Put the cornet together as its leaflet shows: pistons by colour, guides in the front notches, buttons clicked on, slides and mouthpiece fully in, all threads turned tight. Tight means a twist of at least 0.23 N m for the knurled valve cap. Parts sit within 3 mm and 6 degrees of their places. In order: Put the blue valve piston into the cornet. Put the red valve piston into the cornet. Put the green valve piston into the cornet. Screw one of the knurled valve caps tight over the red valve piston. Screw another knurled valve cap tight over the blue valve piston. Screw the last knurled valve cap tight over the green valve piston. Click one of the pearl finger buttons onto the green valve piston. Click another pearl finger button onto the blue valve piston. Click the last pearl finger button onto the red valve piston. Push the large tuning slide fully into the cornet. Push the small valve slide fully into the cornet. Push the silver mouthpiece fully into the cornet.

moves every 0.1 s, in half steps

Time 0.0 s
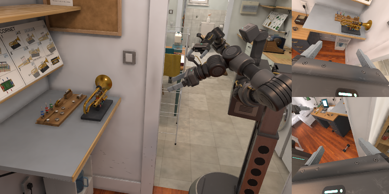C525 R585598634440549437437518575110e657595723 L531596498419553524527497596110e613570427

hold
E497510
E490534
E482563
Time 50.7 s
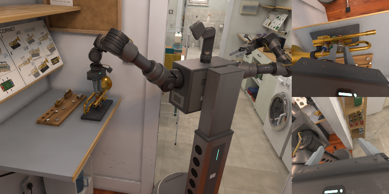C525 R662598657414549489498518598110e738601607 L433636558500600500448500415022e466551507

L500518500
L500508500
L500508500
hold
hold
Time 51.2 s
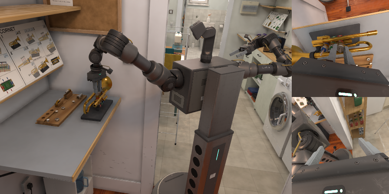C525 R663598657414549489498518598110e738601607 L433637558500600500448500415022e466552506

L500508500500540498500
L500508500500578498500
L500508500500604498500
L500506500500608498500
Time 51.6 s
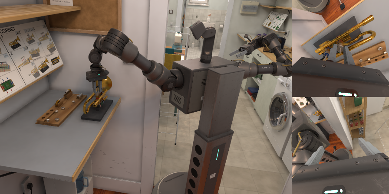C525 R663598657414549489498518598110e738601607 L433637557500600500414500449022e466551506

L500506502500610500500
L502506502500610500500e507484512
L502506502500608500500
L502506502498610498500
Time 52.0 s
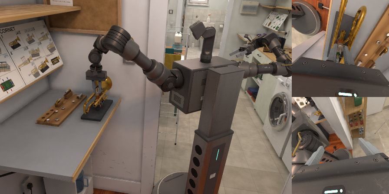C525 R662598657414549489498518598110e738601607 L433637557499600500402499517021e468548508

L504506502498608498500
L504506502500610498500
L504506502500610498500
L506504502500604498500
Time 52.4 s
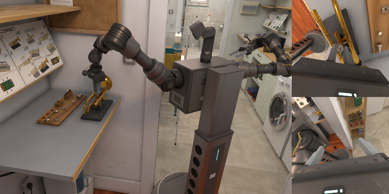C525 R662598657414549489498518598110e738601607 L432637558499600500437500578021e469546510

L506504502500568498500
L506504502500532498500
hold
hold
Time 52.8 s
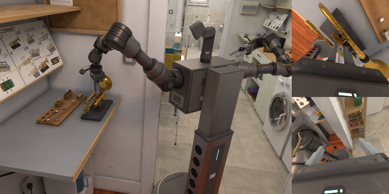C525 R662598657414549489498518598110e738601607 L432637558499600500455500589021e470545510

hold
L506504500500500498510
L506504500500500498507
hold
hold
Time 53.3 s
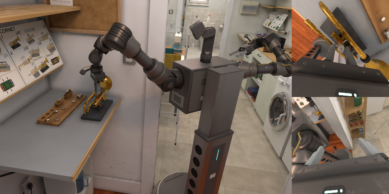C525 R663598657414549489498518598110e738601607 L433638558500600500455500589028e470546510

L500500500500478500500
L500500500500436500500
L500500500500402500500e496508496
L500500500500388500500
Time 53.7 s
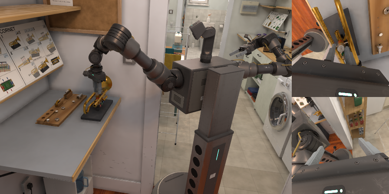C525 R662598657414549489498518598110e738601607 L433638558500600500422500562028e469547509

L500500500500384500500
L500500500500384500500
L500500500500384500500
L500500500500382500500
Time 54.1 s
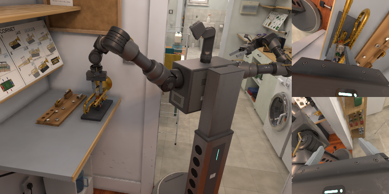C525 R662598657414549489498519598110e738601607 L433638558500600500400500490028e467549508

L500500502500382500500
L500500500500384500500
L500500500500408500500e496508496
L500500500500446500500
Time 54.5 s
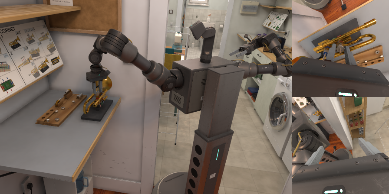C525 R662598657414549489498518598110e738601607 L433638558500600500429500430028e466552507

hold
hold
L500500500500502500472
hold
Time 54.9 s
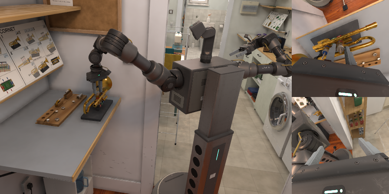C525 R662598658414549489498518598110e738601608 L433638558500600500431500427028e466552507

hold
hold
hold
hold
L502500500500522500500
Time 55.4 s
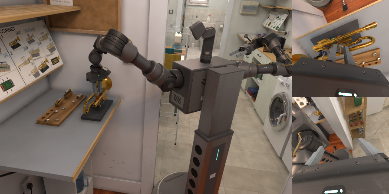C525 R662598657414549489498518598110e738601608 L433638558500600500431500428023e466552507

L502500500500564500500
L502500500500598500500
L502500500500614500500
L502500502500616498500
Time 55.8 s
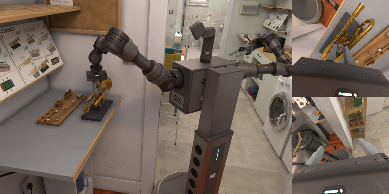C525 R662598657414549489498518598110e738601608 L433638558500600500402500481023e467550507

L502500502500616498500e511482511
L502500502500618500500
L504500502500618500500
L504500502500618498500
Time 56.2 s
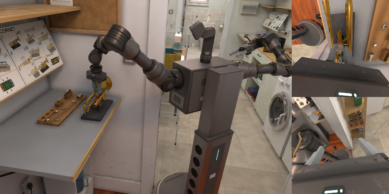C525 R662598657414549489498518598110e738602608 L433638558499600499416500554023e469548509

L504500500500620498500
L504500500500596498510
L506498500500554500505
hold
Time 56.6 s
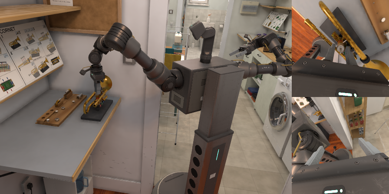C525 R662598658414549489498519598110e738602608 L433638558500600500455500589028e470546510

L502498500
hold
hold
L500502500500476498500
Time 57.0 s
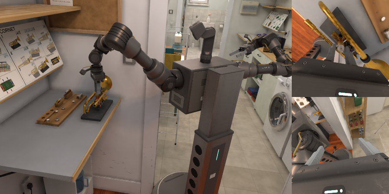C525 R662598658414549489498519598110e738602608 L433638558500600500455500589028e470546510

L500500500500436500500
L500500500500402500500
L500500500500388500500e494508494
L500500500500386500500
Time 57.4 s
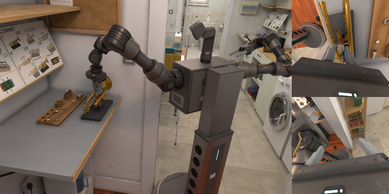C525 R662598657414549489498518598110e738602608 L433638558500600500411500546028e469548509

L500500500500384500500
L500500500500384500500
L500500500500384498500
L500500500500384500500
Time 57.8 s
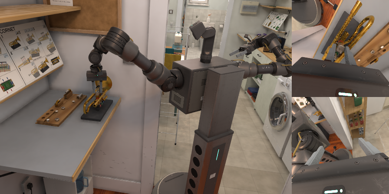C525 R662598657414549489498518598110e738601607 L433637558500600500404500471028e467550508

L500500500500386500500
L500500500500406500500
L500500500500446500500
hold
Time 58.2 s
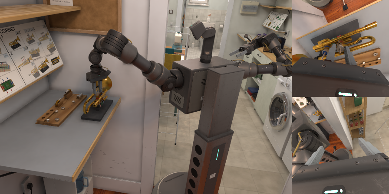C525 R662598657414549489498518598110e738601607 L433638558500600500431500427028e466552506

hold
L500500500500500500472
hold
hold
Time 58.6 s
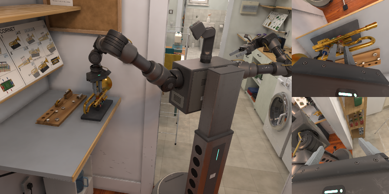C525 R662598657414549489498518598110e738601607 L433638558500600500432500427023e466552506

hold
hold
hold
L502500500500544498500
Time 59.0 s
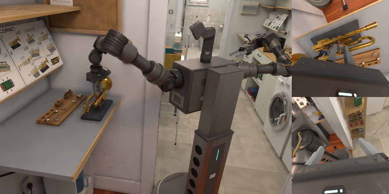C525 R662598657414549489498518598110e738601607 L433637558500600500431500428022e466552506

L502500500500588498500e509484507
L502500500500616500500
L502500500500618500500
L502500500500618500500
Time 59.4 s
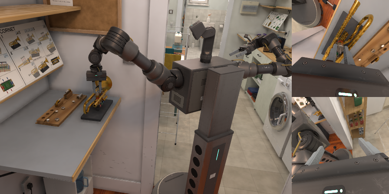C525 R662598657414549489498518598110e738601607 L433638558500600500400500493022e467550508

L502500500500618500500
L504500502500618500500
L504500502500616500500
L504500500500618498500e511482511
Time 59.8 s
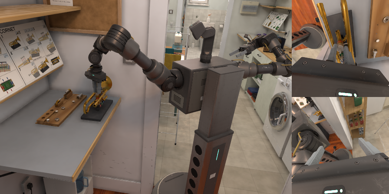C525 R662598657414549489498518598110e738601607 L433638558500600500424500565022e468548509

L504500500500618498500
L504500500500618500500
L504500500500618500500
L504500500500618500500e498506496
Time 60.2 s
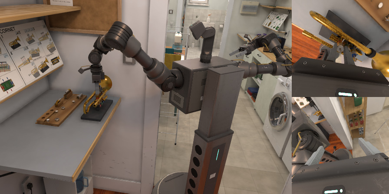C525 R662598658414549489498518598110e738601607 L433638558499600500491500600022e470545511

L506500500500618500500
L506500500500618500500
L506500498500618498500
L504498498498618498500e496506496
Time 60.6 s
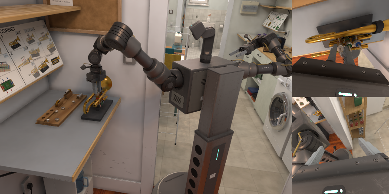C525 R662598658414549489498519598110e738601607 L433638558500600501563499577022e470545510

L504500498498620500500
L504500498498618500500
L504498498500618500500
L504498498500618500500e504494502
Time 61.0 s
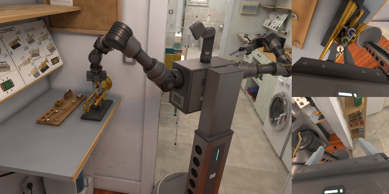C525 R662598658414549489498519598110e738602608 L433638558500600500599500511022e470545511

L504498498500618500500e495508490
L504498498500620500500
L502498498500620500500
L504500500500622500500
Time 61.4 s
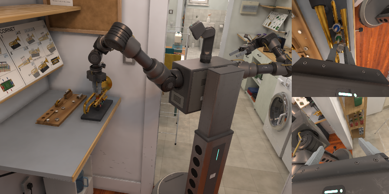C525 R662598657414549489498518598110e738601607 L433638558500600501579501438022e470545510

L504498502500614500500
L506498500500578500500
hold
hold
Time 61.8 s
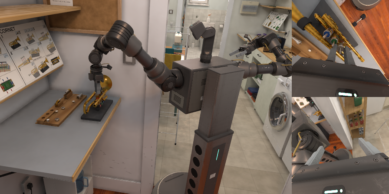C525 R662598658414549489498519598110e738601607 L433638558500600501545501411023e471544511

hold
hold
L500500498498500500510
L500500498498500500505
hold
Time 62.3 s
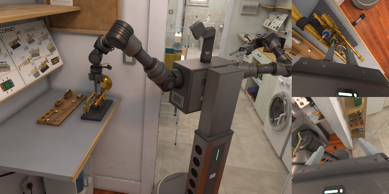C525 R663598657414549489498518598110e738601607 L433638558500600500545500411033e471543512

L500498500
hold
hold
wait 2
L500468500500498500500e512494495
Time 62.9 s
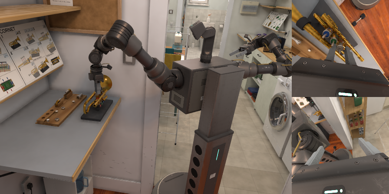C525 R662598657414549489498518598110e738601607 L433637558500600500545500411028e471543512

L494440496500488500518e515494489
L471444482502456500500e505502488
L445478464502424498500e486516493
L420514447500404498500e468530498
